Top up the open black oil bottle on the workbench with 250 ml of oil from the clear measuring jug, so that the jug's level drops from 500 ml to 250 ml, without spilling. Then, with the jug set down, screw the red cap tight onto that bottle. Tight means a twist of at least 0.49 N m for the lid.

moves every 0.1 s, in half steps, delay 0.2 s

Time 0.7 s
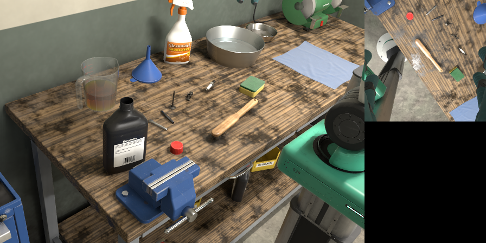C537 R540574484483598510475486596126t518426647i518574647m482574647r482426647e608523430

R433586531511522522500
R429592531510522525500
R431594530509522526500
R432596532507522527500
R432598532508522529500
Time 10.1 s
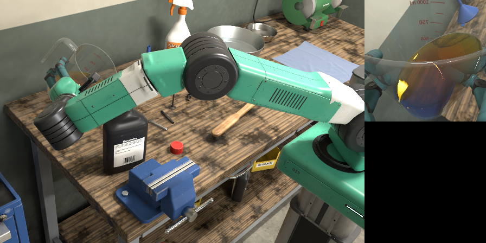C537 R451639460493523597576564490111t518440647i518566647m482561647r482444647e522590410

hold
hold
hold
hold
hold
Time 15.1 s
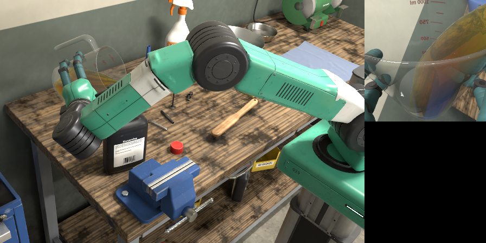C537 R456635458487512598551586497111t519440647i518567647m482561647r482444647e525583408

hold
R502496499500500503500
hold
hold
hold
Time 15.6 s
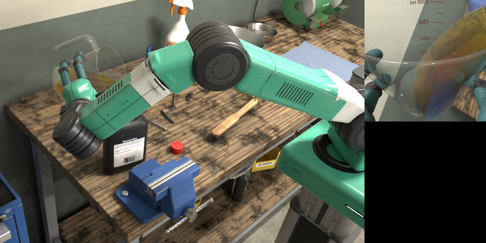C537 R456634458487512598550586497111t519440647i518567647m482561647r482444647e525583408

hold
hold
hold
hold
R500496500501500502500
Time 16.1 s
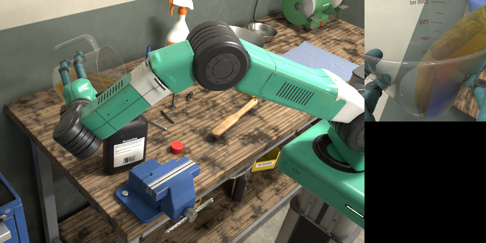C537 R456634458487512598550586497111t519440647i518567647m482561647r482444647e525583408

hold
R502496499501500502500
R502498499501500502500
hold
R500498500501500502500
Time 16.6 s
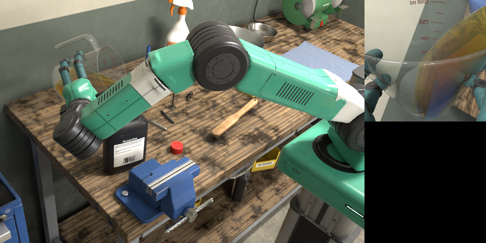C537 R456634458487511598549587497111t519440647i518567647m482561647r482444647e525583408

hold
hold
R503496500500500503500
hold
hold
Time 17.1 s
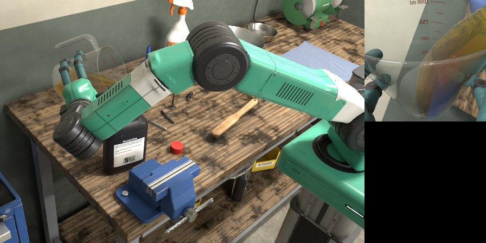C537 R456634458486510599548588497111t519440647i518567647m482561647r482444647e525583408

hold
R500498500501500502500
R502496499
hold
hold
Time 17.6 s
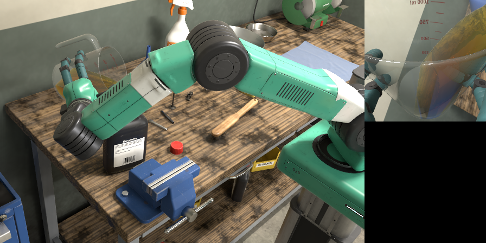C537 R457634458486510599547588497111t519440647i518567647m482561647r482444647e525583408

R500498500501500502500
hold
hold
R502496499
hold
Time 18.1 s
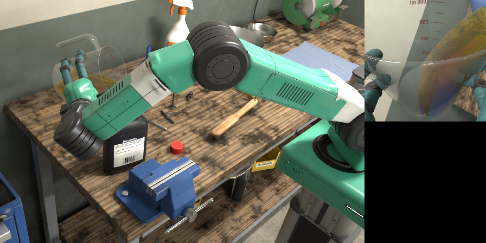C537 R457634458486510599546589498111t519440647i518567647m482561647r482444647e525583408

R502496499500500503500
hold
hold
hold
R500498500501500502500
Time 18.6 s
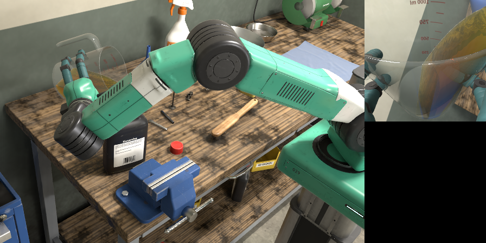C537 R457633458486510599545589498111t519440647i518567647m482561647r482444647e525582408

R500496500
hold
hold
R503498500501500502500
hold
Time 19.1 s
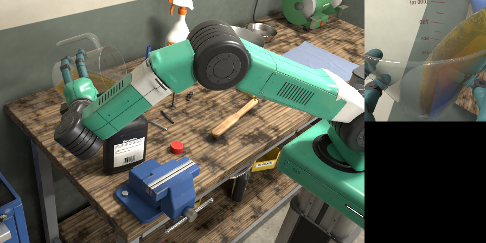C537 R457633458486509599545589498111t519440647i518567647m482561647r482444647e525582408

R502496499
hold
R502498499501500502500
hold
R500498500
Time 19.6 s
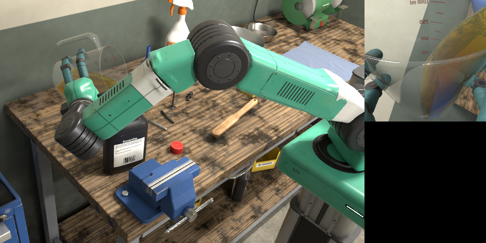C537 R457633458486508599544590499111t519440647i518567647m482561647r482444647e525582408

R500496500500500503500
hold
hold
R503498500
hold
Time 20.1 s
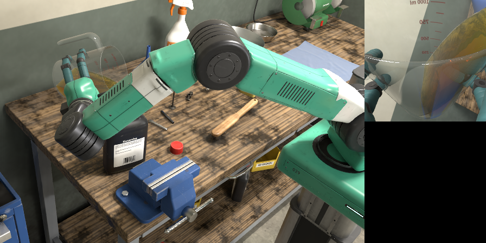C537 R457632458486508599543590498111t519440647i518567647m482561647r482444647e525582408

R502496499501500502500
hold
Rt500534499i500456502
R500498500501500502500
hold
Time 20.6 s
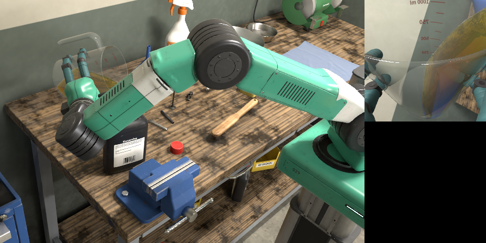C537 R457632458486508599542591499111t519440647i518567647m482561647r482444647e526582408

hold
hold
hold
hold
R503496500
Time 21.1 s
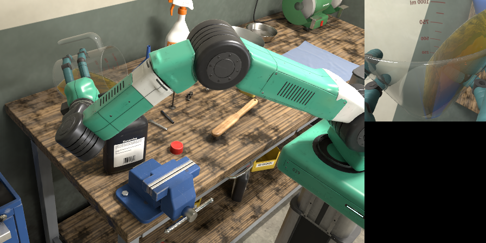C537 R457632458486507599541591499111t519440647i518567647m482561647r482444647e526582408

R503496500500500503500
hold
hold
hold
R500500500500500497500
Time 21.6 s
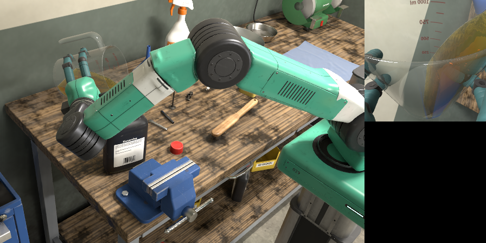C537 R457632458486507599540591499111t519440647i518567647m482561647r482444647e526582408

R497504500499500491500
R496510501496500484500
R494514502495500479500
R494514502494500475500
R493514500493500470500
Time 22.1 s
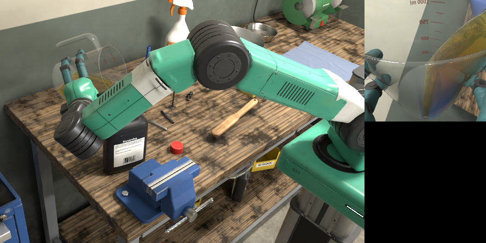C537 R456634458487511598550586497111t519440647i518567647m482561647r482444647e525583408

R487512502492500469500
R482510506492500469500
R475502510491500467500
R471494518491498464500
R480490534493494463500
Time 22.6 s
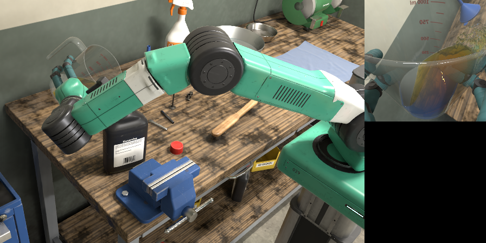C537 R453637459491521597571570491111t519440647i518567647m482561647r482444647e524586409

R494490546493488463500
R504492554493482466500
R507494554494478467500
R510500552498476470500
R511502549499472471500
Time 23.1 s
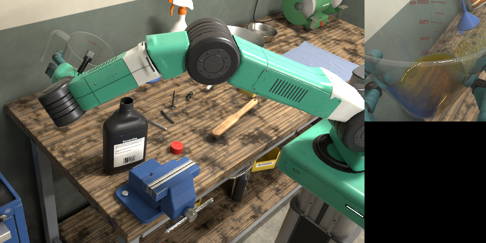C537 R450636471489531594592538498111t519440647i518567647m482561647r482444647e524582418

R512504551500470473500
R512504551501470477500
R512508548502468479500
R511510546502468479500
R512512548504466482500
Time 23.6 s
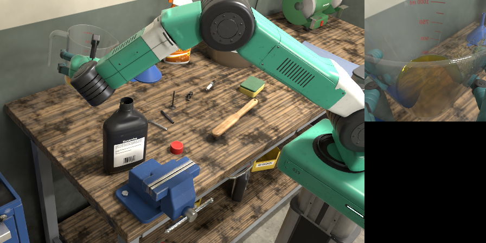C537 R452638484474535590596517522111t519440647i518567647m482561647r482444647e529572425

R512512551506464484500
R512518551503464488500
R510522552504462492500
R509528553502460496500
R509532553502460499500
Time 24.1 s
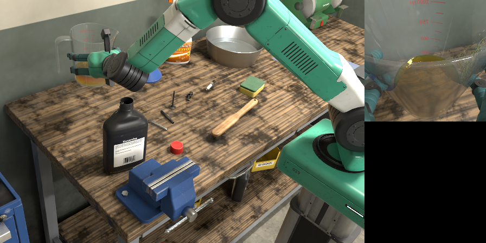C537 R455643498448537577583501556111t519440647i518567647m482561647r482444647e536563440

R509542557500460500500
R507554561500460500500
R504570564500464500500
R503582562498468501500
R502584550498478501500
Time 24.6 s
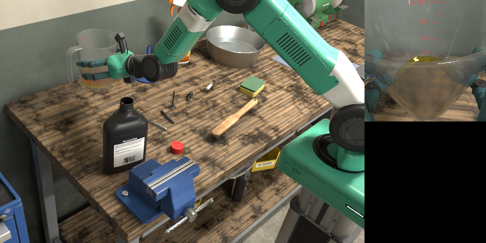C537 R456654511426538556561499580111t519440647i518567647m482561647r482444647e539566457

R501576539501488502500t500534499i501457502m501450496
R500564524501494502500
R499552516
R499542508
R501534504
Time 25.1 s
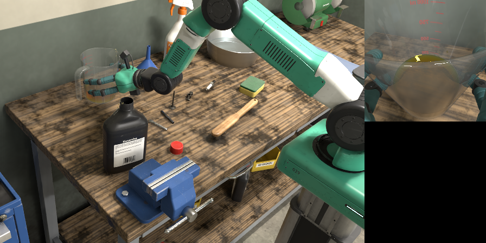C537 R456675522419538545549500587111t518440647i518567647m482561647r482444647e537584474

R501522502
R501516502
hold
hold
R502498499
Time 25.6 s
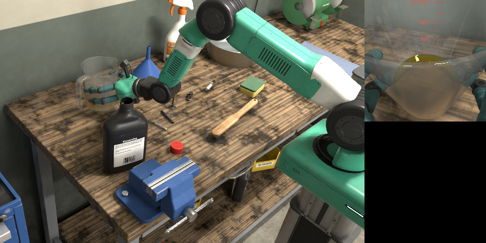C537 R456683523419538545549500587111t518440647i518567647m482561647r482444647e535592476

hold
Rt500526501i501468504m501462500r501538497
Rt500509501i500489503m500487502r500513501
Rt500499500i500501500m500501500r500499500
Rt500497500i500503501m500503500r500497500
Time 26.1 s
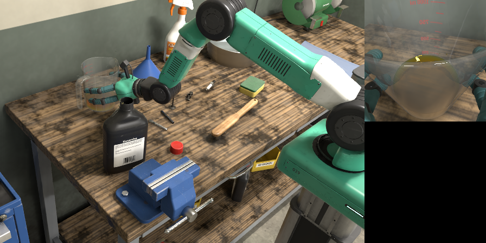C537 R456683523419537545549500587112t518439647i518567647m482562647r482443647e535592476

Rt500495500i500503501m500505500r500495500
Rt500489500i500503501m500511500r500484500
Rt500489499i500502499r500485499
Rt500493499m500505499r500490499
R500502500r500498500
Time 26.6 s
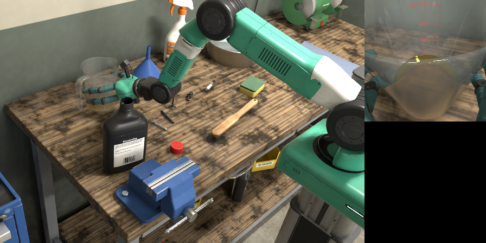C537 R456683523419537545549500587126t518427647i518574647m482573647r482428647e535592476

hold
R502502499
R509502496r500501500
R519502489
R535498480
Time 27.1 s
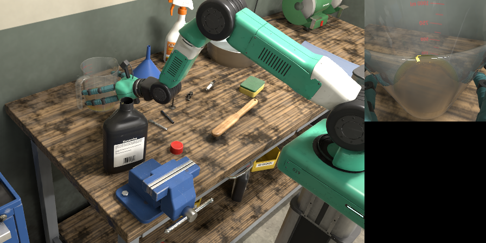C537 R456683523419537545549500587126t518425646i518574646m482573646r482426647e535592476

R549490472
R558470468
R564450466
R558432468
R549424472
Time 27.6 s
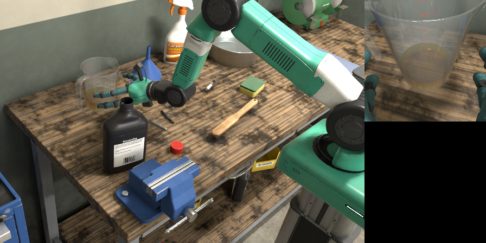C537 R468679516419537545549500587126t518425646i518574646m482573646r482426647e538585475

R540428476
R532438482
R521456488
R513472491
R506488495
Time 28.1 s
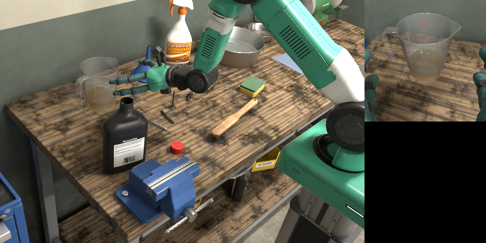C537 R480661510419537545549500587126t518425646i518574646m482573646r482426647e547566470

hold
hold
hold
R500502497504498495500t500513500i500487500m500488500r500512500
R504504495508494487500
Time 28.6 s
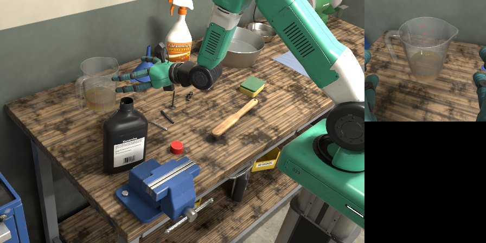C537 R481658509419537545549500587126t518425646i518574646m482573646r482426647e549562469

R507506490515488479500t500511500i500488500m500488500r500510499
R513510483519484472500t500507500i500489500m500489500r500510499
R519514479525478462500t500506500i500488500m500488500r500511500
R524518475529472455500t500505500i500488500m500488500r500512500
R530520473531466451500t500506500i500488500m500489500r500512500
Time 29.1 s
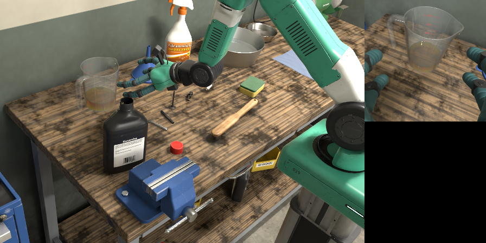C537 R483660506422546542538481591100t518441647i518557647m482557647r482442647e550560467

R535520473530464449500t500507500i500489500m500489500r500512500
R538520475528462450500t500508500i500495500m500495500r500505500
R540520474525458450500t500509500i500496500m500495500r500505500
R541520475522456452500t500509500
R543518474521454453500t500501500i500493500m500494500r500507500
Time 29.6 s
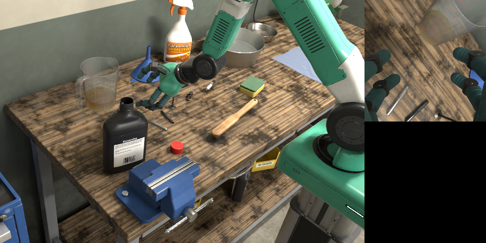C537 R493667499436568535491448585075t518451647i518542647m482542647r482457647e554553463

R543518474519452454500t500511499i500479497m500479497r500521497
R543518474517450456500t500505499i500494499m500494499r500506499
R543516474514448458500t500502500i500505500m500505500r500495500
R543514474510446459500
R540514474508446460500
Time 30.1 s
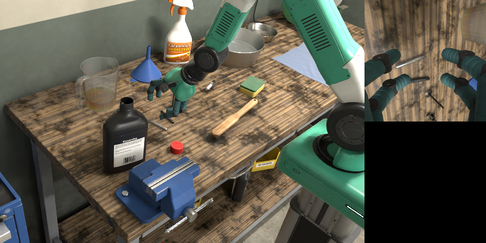C537 R505672491456586525435451558050t518463646i518529645m482529645r482471645e558549460

R536512474506446461500
R530510473503448466500
R526508474501450470500
R519508472497448472500
R515510469495444472500
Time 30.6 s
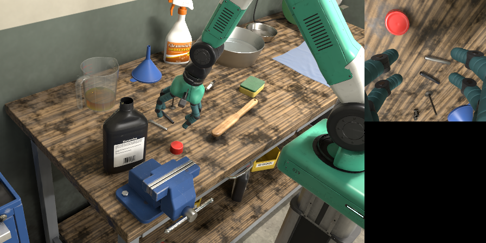C537 R516676484479597514404477514064t518460647i518539646m482540646r482460646e558547458

R509508469491446474500
R503506470492454479500
R500504476492466486500
R499504481494478492500
R499502491496488495500
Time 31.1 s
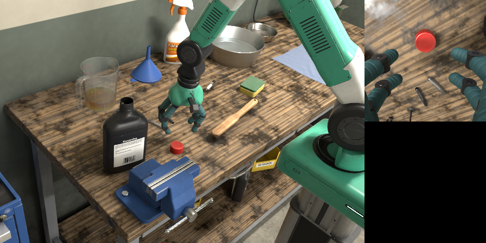C537 R519678475497600503405498468064t518460647i518539646m482540646r482460646e555549456

R498500497499494498500
R499500498
hold
hold
R501510502t500505500i500495500m500495500r500505500
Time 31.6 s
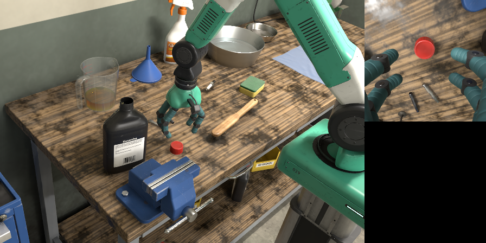C537 R519678473500600500408500460064t518460647i518539646m482540646r482460646e553550456

R501520502
R503534500t500505500i500495500m500495500r500505500
R503546500t500505500i500495500m500495500r500505500
R503548500t500505500i500495500m500495500r500505500
R500544500t500505500i500495500m500495500r500505500
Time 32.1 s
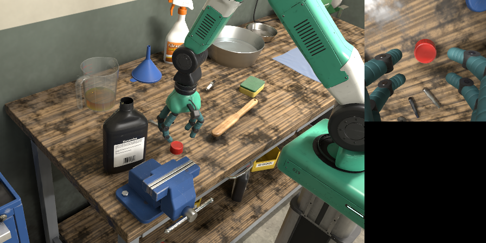C537 R519685474500600500408500461053t518465647i518534646m482535647r482465646e550555458

R500536500t500505500i500495500m500495500r500505500
R500530500t500505500i500495500m500495500r500505500
R500522500t500505500i500495500m500495500r500505500
R500518500t500505500i500495500m500495500r500505500
R500510500t500505500i500495500m500495500r500505500
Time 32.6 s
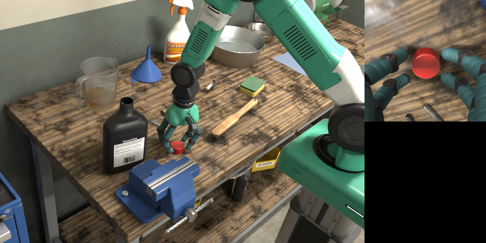C537 R520694474500600500408500461039t518473647i518528646m482528647r482472646e545560460

Rt500505500i500495500m500495500r500505500
Rt500505500i500495500m500495500r500505500
Rt500505500i500495500m500495500r500505500
Rt500505500i500495500m500495500r500505500
Rt500505500i500495500m500495500r500505500
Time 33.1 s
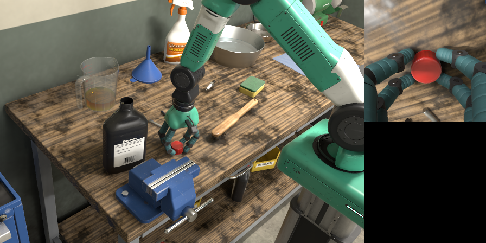C537 R520695474500600500408500461024t518480647i518521646m482521647r482479646e544562461

Rt500506498i500493498m500492498r500507498
Rt500516493i500477490m500477490r500523490
Rt500526486i500464479m500464479r500536480
Rt500527485i500462477m500461476r500538477
Rm500463478
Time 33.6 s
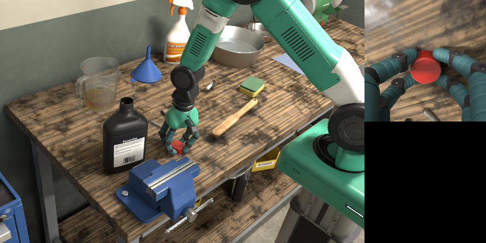C537 R520695474500600500408500461016t519485646i518517646m482517646r482483646e544562461

hold
R500498500
R500488500
R500476503
R501458512499494498500
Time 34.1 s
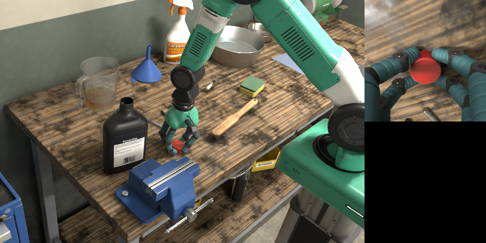C537 R520695474500600500408500461013t520487645i518516645m482516645r482484645e544562461

R502442523498486497500
R499422536495470496500
R495408541492454496500
R487402529492442496500
R478406511493436497500
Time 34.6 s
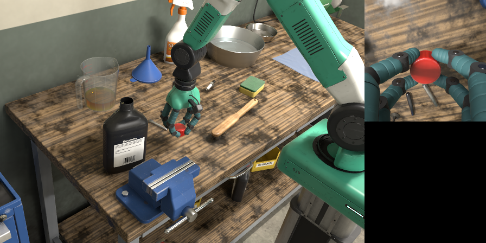C537 R519679479502600498416500446013t520487645i518516645m482516645r482484645e551554460

R472410495494434499500
R467414485497434500500
R464420477497434500500
R461424469497434500500
R459428463498434501500t497511494i500473484m500467480
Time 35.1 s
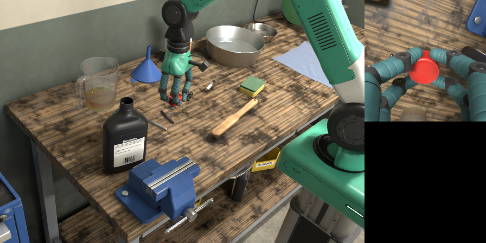C537 R513655480506600495461498408002t522494642i518512644m482514645r482483646e560545455

R458430462500434503500
R457432457500434503500
R454434454500434503500
R452436453500434503500
R449438453500436503500
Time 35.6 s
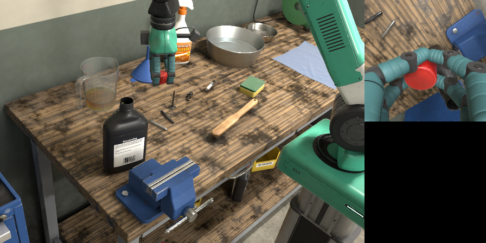C537 R501635469506600499522497403000t522499640i518508642m482513644r482479647e561541446

R449440453498438504500
R450446455499440506500
R454454464499446506500
R463464472498458504500
R473476483498472504500
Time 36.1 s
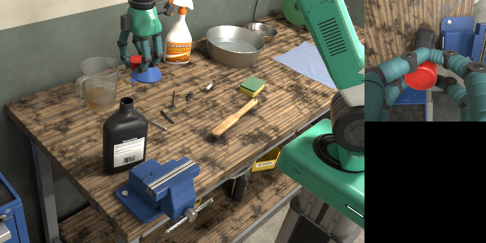C537 R488619457503600501572499431000t522499640i518508642m482513644r482479647e559541439

R483484490498482504500
R491492494
hold
R500502500500500500500
hold
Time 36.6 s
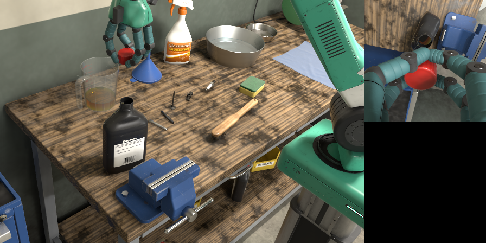C537 R482614453500600500585500447000t522499640i518508642m482513644r482478647e556543438

hold
R500506500500500503500
R503516500499500506500
R506528501500500510500
R507538500501500514500
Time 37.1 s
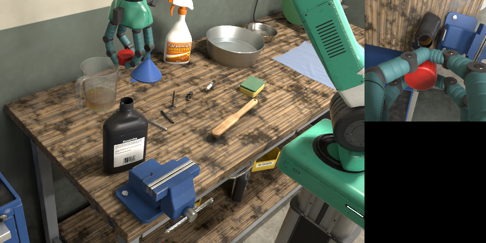C537 R483616453498600500585502447000t522499640i518508642m482513644r482478647e557542438

R509550499502500520500
R509558499502500523500
R509556499501498522500
R509552499501498519500
R507544500502500516500
